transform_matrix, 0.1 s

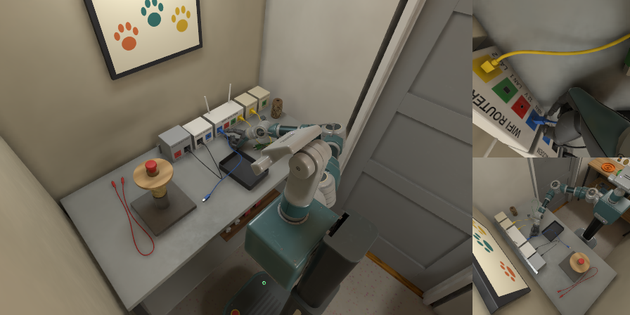R 661 -327 43, 89 45 0, 1 -2 -100, 9, tips 15 29 125, 15 64 125, 6 44 74, -10 40 66, -21 39 60. Base. Camera -103 376 961, 48 -49 -73, -70 -72 2
matrix: 0.449 0.011 0.893 0.661 -0.893 -0.021 0.449 -0.327 0.023 -1.000 0.001 0.043; gripper: 0.009; thumb: 0.015 0.029 0.125; index: 0.015 0.064 0.125; middle: 0.006 0.044 0.074; ring: -0.010 0.040 0.066; little: -0.021 0.039 0.060
base: 0.000 0.000 0.000

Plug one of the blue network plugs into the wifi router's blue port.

matrix: 0.449 0.012 0.893 0.662 -0.893 -0.021 0.449 -0.325 0.024 -1.000 0.001 0.042; thumb: 0.016 0.029 0.125; middle: 0.006 0.043 0.074
